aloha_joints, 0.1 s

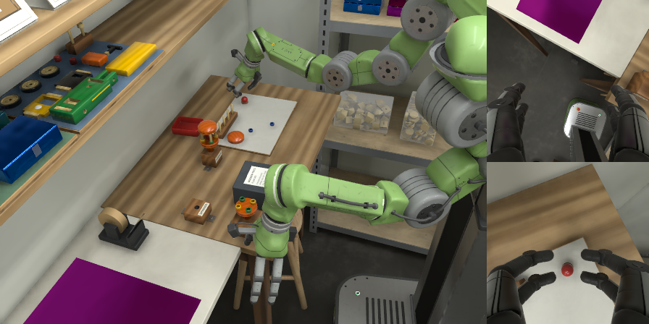R joints 27 22 30 48 151 89 -110, 636 -498 57, 35 -23 -91, -55 -84 0, 36, tips 18 -26 131, 18 26 131, -18 26 131, -18 -26 131. L joints 24 -41 84 77 133 133 -147, 431 341 151, 25 7 -97, 26 -96 0, 126, tips 18 74 147, 18 -74 147, -18 -74 147, -18 74 147. Torso joints 793. Base. Camera 304 907 979, 18 -73 -66, -98 -18 -7
[0.419, -0.715, 1.463, 1.344, 2.328, 2.318, -2.561, 1.00, 0.018, 0.074, 0.147, 0.018, -0.074, 0.147, -0.018, -0.074, 0.147, -0.018, 0.074, 0.147, 0.480, 0.383, 0.526, 0.838, 2.641, 1.560, -1.927, 0.29, 0.018, -0.026, 0.131, 0.018, 0.026, 0.131, -0.018, 0.026, 0.131, -0.018, -0.026, 0.131, 0.793, 0.000, 0.000, 0.000]

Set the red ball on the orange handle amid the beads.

[0.418, -0.715, 1.463, 1.344, 2.328, 2.318, -2.560, 1.00, 0.018, 0.074, 0.147, 0.018, -0.074, 0.147, -0.018, -0.074, 0.147, -0.018, 0.074, 0.147, 0.478, 0.388, 0.518, 0.832, 2.644, 1.550, -1.921, 0.29, 0.018, -0.026, 0.131, 0.018, 0.026, 0.131, -0.018, 0.026, 0.130, -0.018, -0.026, 0.131, 0.793, 0.000, 0.000, 0.000]
